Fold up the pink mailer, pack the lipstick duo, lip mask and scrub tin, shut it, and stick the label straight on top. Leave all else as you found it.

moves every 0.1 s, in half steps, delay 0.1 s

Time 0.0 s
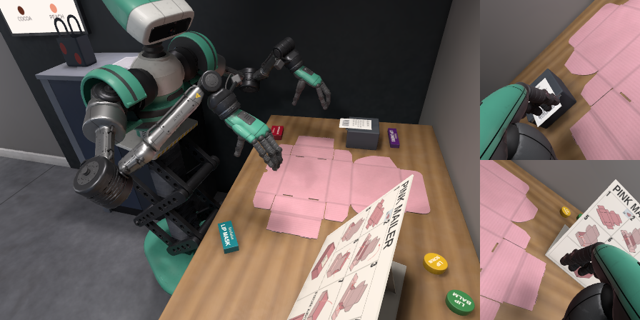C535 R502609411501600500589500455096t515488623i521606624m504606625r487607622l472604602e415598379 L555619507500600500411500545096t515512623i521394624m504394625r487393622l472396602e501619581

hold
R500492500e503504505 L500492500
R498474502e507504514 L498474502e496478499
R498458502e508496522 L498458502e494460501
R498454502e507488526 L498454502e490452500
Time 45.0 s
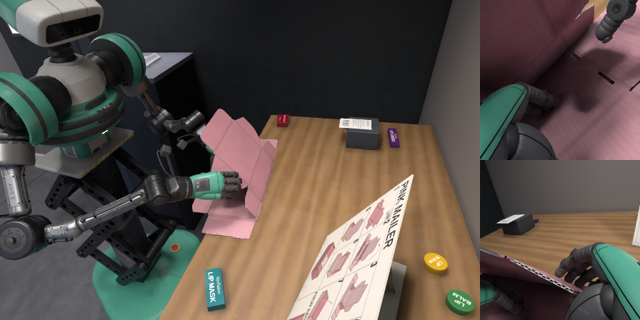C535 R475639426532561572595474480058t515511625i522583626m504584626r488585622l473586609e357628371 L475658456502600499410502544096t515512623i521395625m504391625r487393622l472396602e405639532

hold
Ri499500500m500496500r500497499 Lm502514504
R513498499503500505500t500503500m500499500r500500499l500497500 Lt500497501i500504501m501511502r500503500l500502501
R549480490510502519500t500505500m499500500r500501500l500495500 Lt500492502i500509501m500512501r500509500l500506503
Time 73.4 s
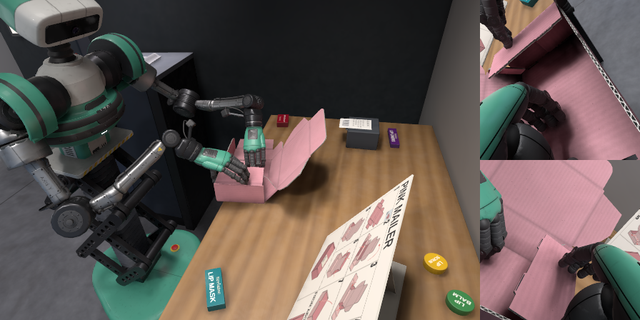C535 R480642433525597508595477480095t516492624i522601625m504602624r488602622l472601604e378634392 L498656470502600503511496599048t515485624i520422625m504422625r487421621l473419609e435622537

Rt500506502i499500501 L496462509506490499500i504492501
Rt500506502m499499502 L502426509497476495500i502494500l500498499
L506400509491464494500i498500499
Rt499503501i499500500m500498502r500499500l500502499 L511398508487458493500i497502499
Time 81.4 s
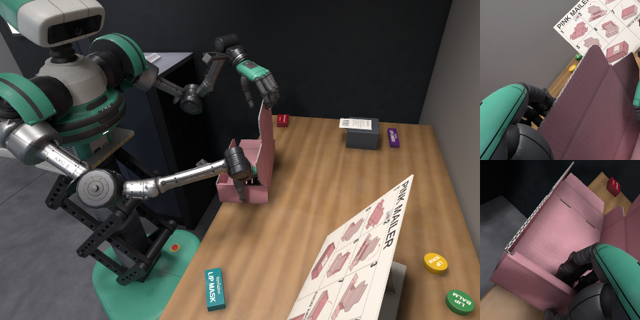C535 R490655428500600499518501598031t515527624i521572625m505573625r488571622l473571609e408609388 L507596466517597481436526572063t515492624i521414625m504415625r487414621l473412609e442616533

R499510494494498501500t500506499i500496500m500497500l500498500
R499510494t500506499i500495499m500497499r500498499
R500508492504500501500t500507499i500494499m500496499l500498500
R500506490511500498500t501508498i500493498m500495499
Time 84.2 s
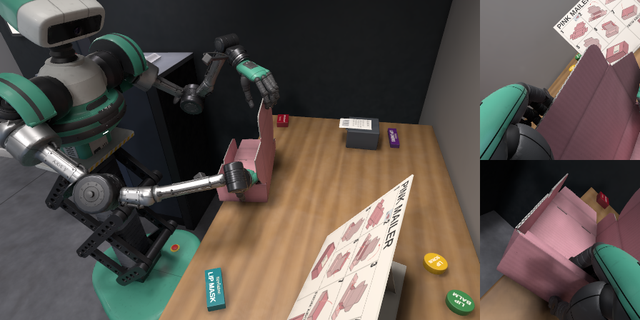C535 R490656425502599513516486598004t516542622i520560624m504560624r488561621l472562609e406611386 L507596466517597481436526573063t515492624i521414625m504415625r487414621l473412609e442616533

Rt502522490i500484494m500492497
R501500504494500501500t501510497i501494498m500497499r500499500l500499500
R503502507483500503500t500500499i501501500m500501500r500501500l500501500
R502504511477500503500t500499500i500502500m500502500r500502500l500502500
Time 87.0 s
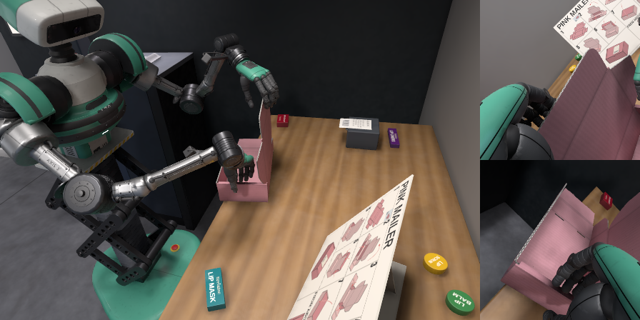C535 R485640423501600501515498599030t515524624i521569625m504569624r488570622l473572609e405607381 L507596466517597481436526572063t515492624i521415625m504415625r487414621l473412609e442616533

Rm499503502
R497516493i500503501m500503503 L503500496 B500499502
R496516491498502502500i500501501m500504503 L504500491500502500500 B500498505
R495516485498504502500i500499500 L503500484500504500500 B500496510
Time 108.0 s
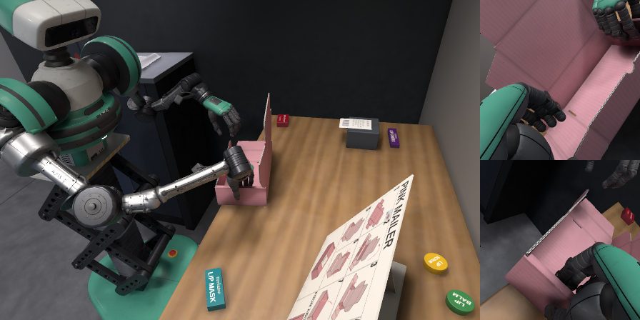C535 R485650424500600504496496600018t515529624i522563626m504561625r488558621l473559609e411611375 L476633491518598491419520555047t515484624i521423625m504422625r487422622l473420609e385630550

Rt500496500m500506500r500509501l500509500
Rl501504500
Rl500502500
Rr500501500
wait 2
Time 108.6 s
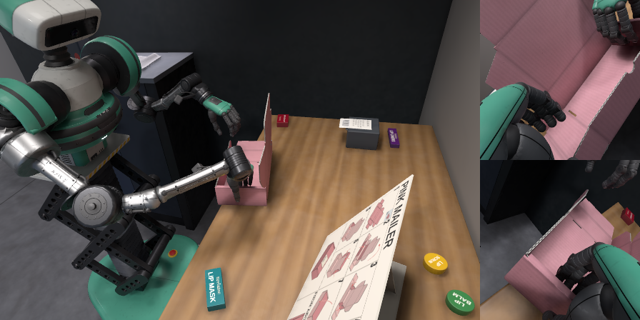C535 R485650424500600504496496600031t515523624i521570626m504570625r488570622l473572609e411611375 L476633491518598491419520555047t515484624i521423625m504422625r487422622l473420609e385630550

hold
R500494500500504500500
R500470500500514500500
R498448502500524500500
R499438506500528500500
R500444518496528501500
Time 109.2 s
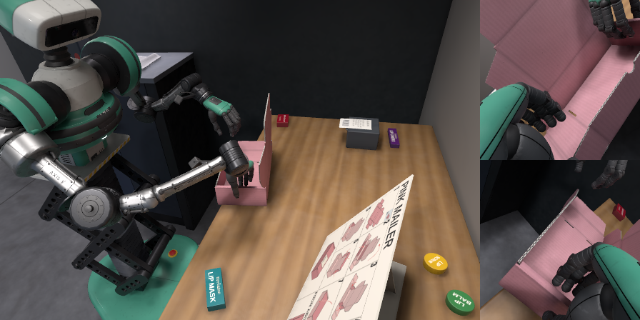C535 R485646424500600504502496600031t515523624i521570626m504570625r488571622l473572609e410611373 L476633491518598491419520555047t515484624i521423625m504422625r487422622l473420609e385630550

R507460544487528501500
R511486564481526504500 L502502500
R517524563483520505500 L508510502498500500500
R521558545489512502500 L512518501496500499500
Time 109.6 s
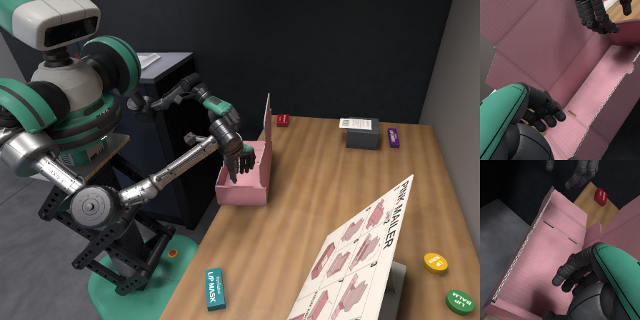C535 R486636431499600496524504597032t515523624i521570626m504570625r488571622l473572609e412609375 L476633491518598491419520555047t515484624i521423625m504422625r487422622l473420609e385630550

R519586525 L515522499496500499500
R515594507 L515520499496502499500
R508582500 L510512500
R504560499
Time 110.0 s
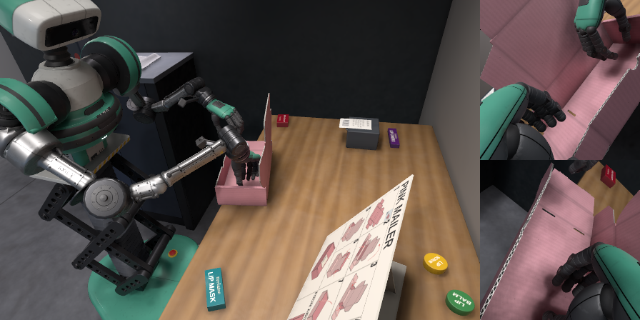C535 R490651438497600492530509595031t515523624i521570626m504570625r488571622l473572609e413612382 L479637491519598488420522555047t515484624i521423625m504422625r487422622l473420609e384631549

R502542500
R498538498
R497538493i500505501m500502501
Ri500507502
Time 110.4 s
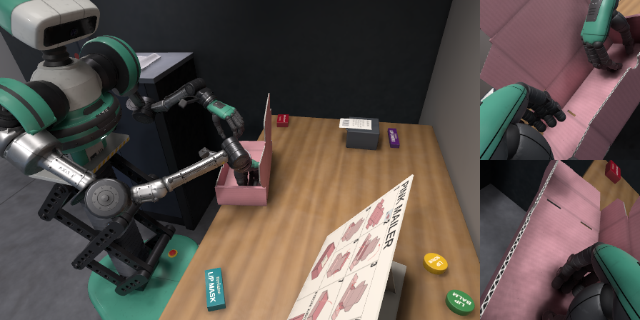C535 R491658439499600494530506595028t515523624i521564624m504567624r488571622l473572609e412613384 L479637491519597488420523555047t515484624i521423625m504422625r487422622l473420609e384631549

Ri500509503m500505502
Ri500511504m500506503
Ri500512504m500507503
Ri500513504
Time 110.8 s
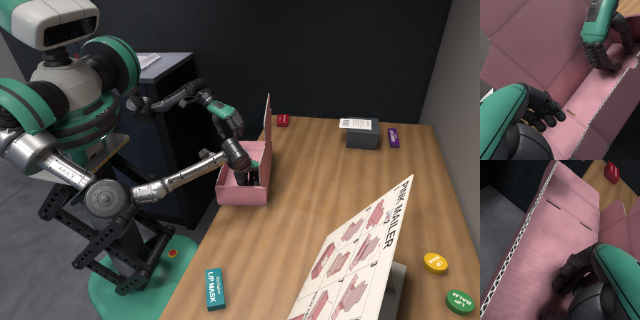C535 R491658439499600495530506595027t515523624i521564623m504567624r488571622l473572609e412614383 L479638491519597488420523555047t515484624i521423625m504422625r487422622l473420609e384631549

Ri501514503m499507503 L507502497
Ri501515503m499508503 L511502498
R498538491i501516503
Ri501517503
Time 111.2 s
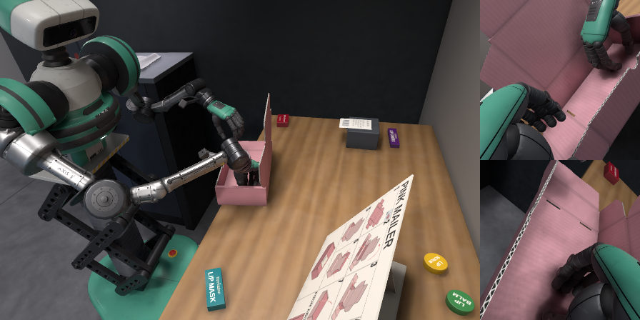C535 R491658439499600495530505595028t515523624i521565624m504568624r488571622l473572609e412614383 L479638491519597488420523555047t515484624i521423625m504422625r487422622l473420609e385631549

Rm499508503 L504502499
Ri500518503m499509504
Ri500519503 L504508499
Ri500520503 L498530498500496502500
Ri501520503m499509504 L495554497
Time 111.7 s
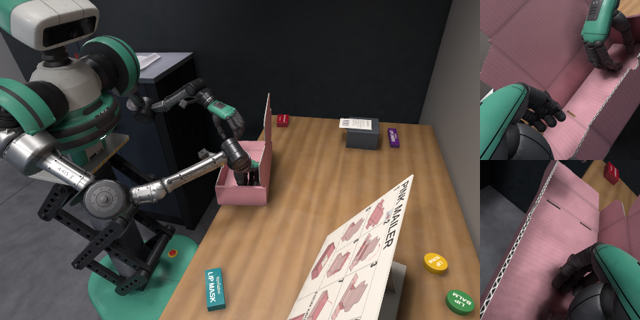C535 R491657438499600495529505595029t515523624i521566624m504569625r488571622l473572609e412614383 L479638491519597488420523555047t515484624i521423625m504422625r487422622l473420609e385631549

Ri501521503 L498564500500496500500
L508562502
Ri501522502m499509503 L523548505500500500500
L539534508500506502500
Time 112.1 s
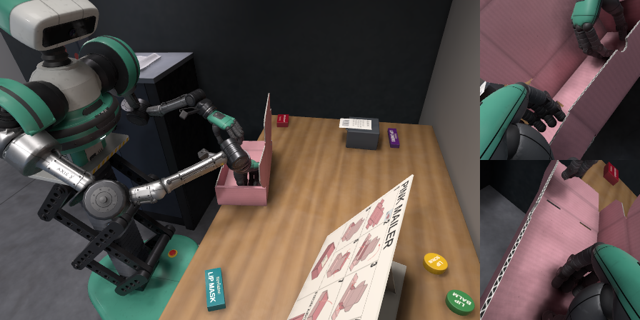C535 R491657438499600495529505595030t515523624i521567625m504570625r488571622l473572609e412614383 L478649491519597488419523553047t515484624i521423625m504422625r487422622l473420609e379632547

Ri501523502 L553518501500520502500
L560508488500532502500
Ri501523502 L559504474504542503500e596486512
Ri501524501 L551504460505548505500e601486497
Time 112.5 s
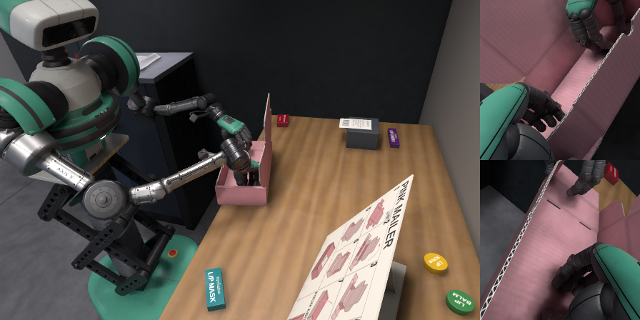C535 R491657438499600495529505595030t515523624i521567625m504570625r488571622l473572609e412614383 L486653490517598486426522563047t515485624i521423625m504422625r487422622l473420609e389630550

L540504447507550506500t500499500
Ri501525501 L529504441509548506500
L513506437509540506500
Ri500526501 L501506435509532506500t500498500
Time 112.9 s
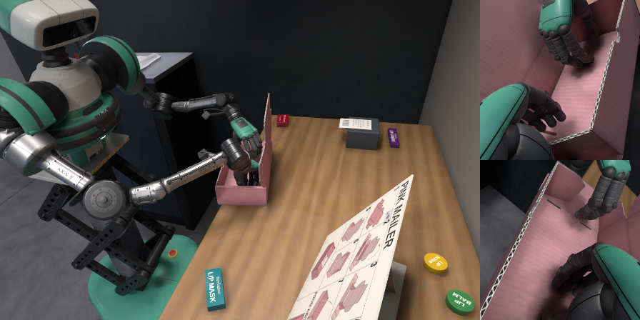C535 R491657438499600495529505595031t515523624i521568625m504571625r488571622l473572609e412614383 L493653481510599486447517583048t515485624i521423625m504422625r487422622l473420609e409627547

L489506436509520506500
L479504443507512504500t500497500
Rm498507503 L466504450504506503500
Ri500526501 L461504461502502502500
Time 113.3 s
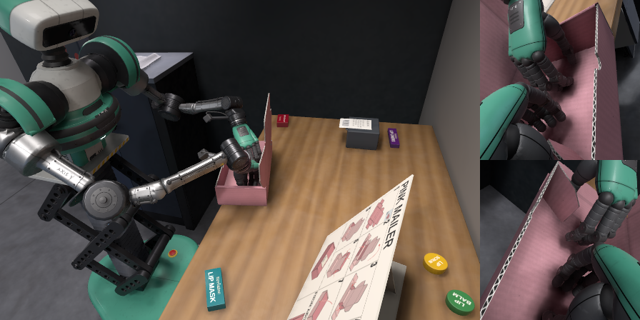C535 R491657438499600495529505596031t515523624i521568625m504571625r488571622l473572609e412614383 L491654467503600492466508594047t514485624i521423625m504422625r487422622l473420609e417627541

R498540498493502505500 L474504478t501498500
Ri501527501
Rm499506503
Lt501500500
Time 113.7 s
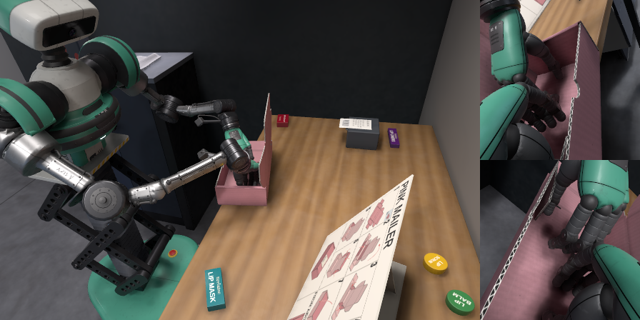C535 R491657438499600495529505595032t515523624i521569625m504571625r488571622l473572609e412614383 L484654462503600493466507594045t514483624i521423625m504423625r487422622l473420609e415628540

Rm499505503 L511498504t502503500i500497500m501496500r500498500l500498500
R500540500 L532472523500498500500t502510500i500492500m501489500r500492500l500492500
L550444545498496500500t501512500i500492500m501487500r500492500l500495500
Rm499505504 L543424560494494499500t500511500m500494500
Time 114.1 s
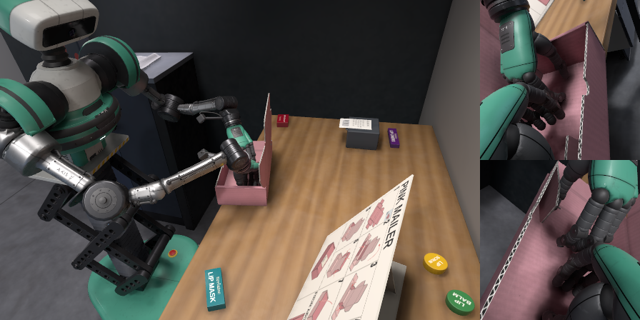C535 R491657438499600495530505595032t515523624i521569625m504571625r488571622l473572609e412614383 L486652464503600493466508594052t516486624i521419626m504418625r487419622l473416609e416627541

Rm499505504 L524424568491490502500t500505500l500498500
Ri501527501 L514450579489480514500t499500500m499502500l500499500
L512480586489468524500t499497500l500498500e475494530
Rm499506503 L513504593487460532500m500501500
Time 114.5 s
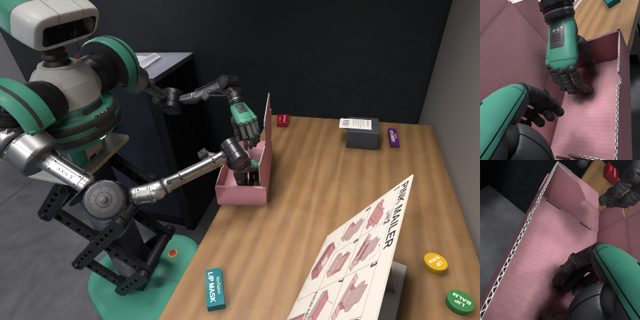C535 R491657438499600495530505595032t515523624i521571625m504570626r488571622l473572609e412614383 L491637477501599487458512590067t516495624i521414625m504412625r487413622l473412609e418623547

Ri501524500 L514514597488458536500
L516520597488458536500
L525526587491458531500
Ri501522501m499506502 L546542563500460520500
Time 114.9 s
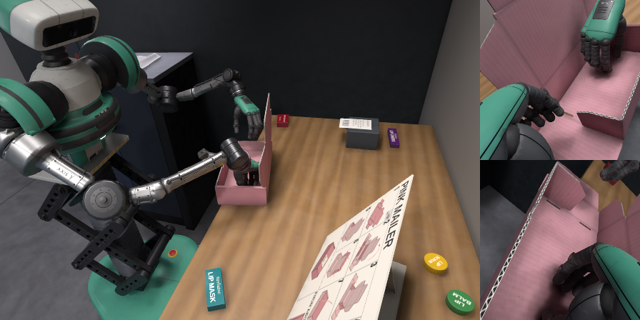C535 R491657438499600495530505595033t515523624i521572625m504570626r488571622l473572609e412614383 L492638498482595474429506570064t515493624i521414625m504413625r487413622l473411609e411622553

L571558540510462512500
Ri501521501 L588564517515466505500
Ri501520501 L596560500518468502500
L595540475516476499500
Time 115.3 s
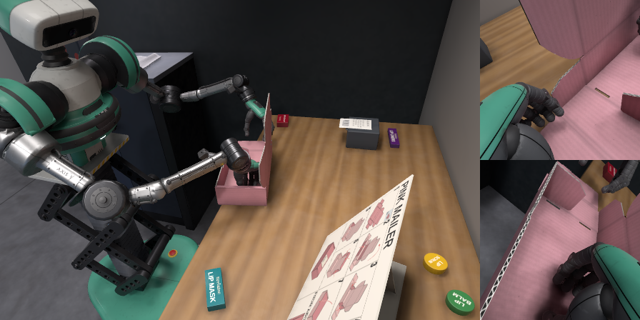C535 R491657438499600495530505595033t515523624i521573626m504570626r488571622l473572609e412614383 L506649505481595474413496550064t515493624i521414625m504413625r487413622l473411609e415622551

Ri501519501 L581520454515484497500
L541506443509492496500
Ri501518501m499505501 L495504448
L462504476496506499500
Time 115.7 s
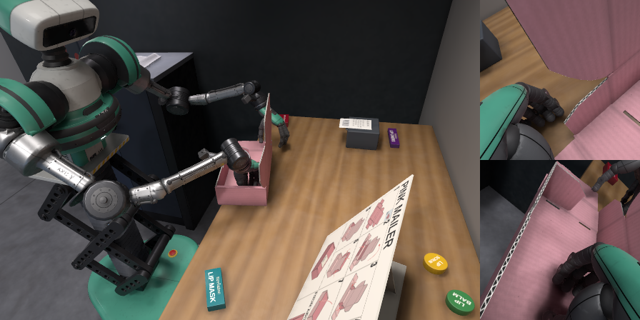C535 R491657438499600495530505595033t515523624i522572626m504570626r488571622l473572609e412614383 L517652497484597480409493540064t515493624i521414625m504413625r487413622l473411609e425621542

Ri500517501 L450506504487516501500
L450510514479530502500
Ri500516501 L452512506475542501500
L459510491482550498500i501501500
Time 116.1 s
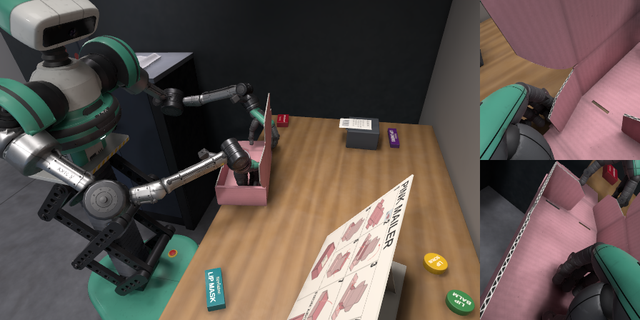C535 R491657438499600495530505595033t515523624i522572625m503571626r488571622l473572609e412614383 L506652496481594473415498553065t515493624i520413625m504413625r487413622l473411609e418623546

Ri500516502 L466508477491554494500
Rm500504501 L477506464498556489500
Ri499516502 L484504458503554486500
Ri499516502 L486502450506552481500
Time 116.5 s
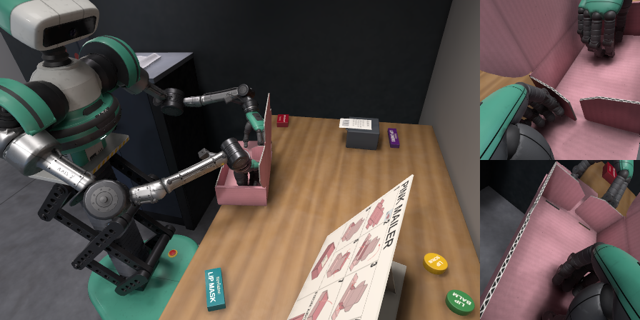C535 R491657438499600495530505595033t515523624i521571626m503572626r488571622l473572609e412614383 L499653491477594476442506581064t515493624i521414625m504413625r487413622l473411609e418623546

Rm501502501 L483502445507548475500
L478502438508542473500
Ri500516501 L483502437507534475500
Rm500501501 L503502439504522480500
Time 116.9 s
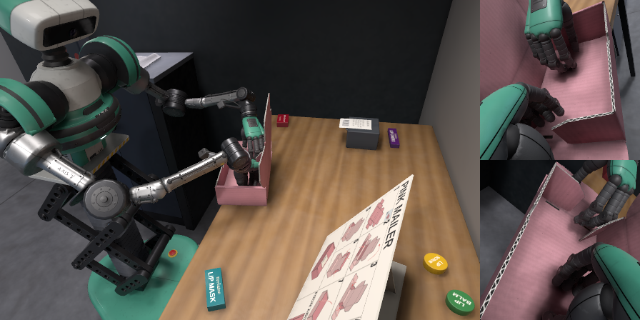C535 R491657439499600495530505595033t515523624i521570626m504572626r488571622l473572609e412614383 L494653480489599488472508596064t515493624i521414625m504413625r487414622l473411609e421623543

Rm500500501 L519504447502510488500r500499500
L519504467501504496500l499498499
Rm500499501
hold
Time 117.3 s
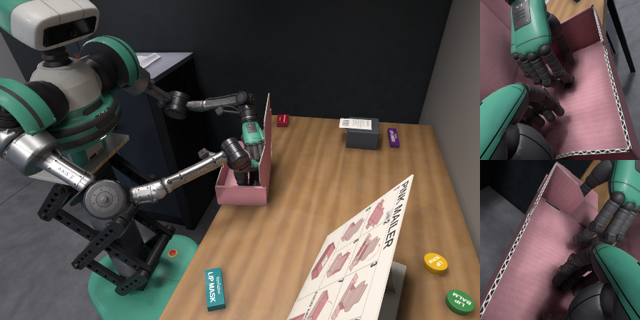C535 R491657439499600495530505595033t515523624i521570625m504572626r488571622l473572609e412614383 L496653472495599490480508598064t515493624i521414625m504413625r487413622l473412609e424624538

L506504501
hold
Rm500499500 L502504511499498504500t500496500i500504500m500504500r500504500l499500499
Rm500498500 L491504541498492512500t500491500i500510500m500510500r500509500l499506499
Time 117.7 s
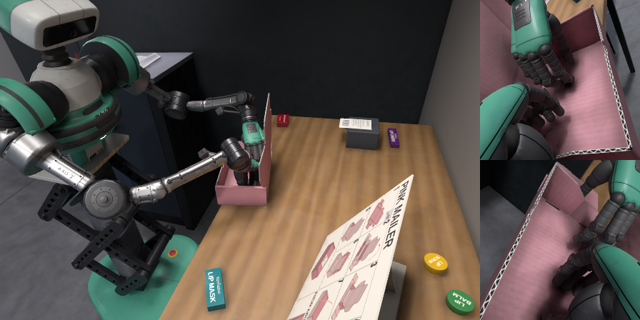C535 R491657439499600495530505595032t515523624i521570625m504572626r488571622l473572609e412614383 L496653472495599490480509598064t515493624i521414625m504413625r487413622l473413610e425624538

L490504569496484520500t500497500i500502500m500501500r500506500l499504499
L511504576495470525500t501482498i499509499m500504499r500506500l499505499
Rm500497500 L529504567492458529500t502469493i499516497m500508498r500505500l500504499
L526498563492450529500t503464489i499520496m500512497r500504500l500503500e483502515
